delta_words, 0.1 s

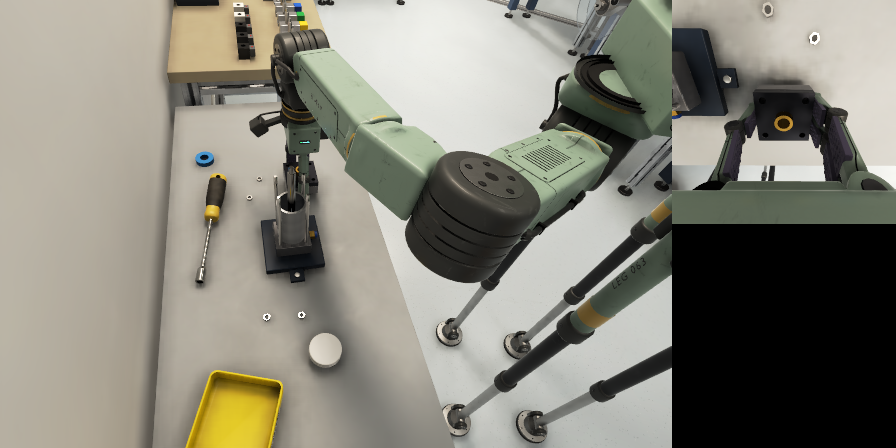R -24 551 554, 0 100 0, -20 0 98, 59. Base. Camera 584, 6 78 62, 100 -8 0

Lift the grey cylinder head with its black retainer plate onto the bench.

R down 13 tipaway 0 open 15 B500500500
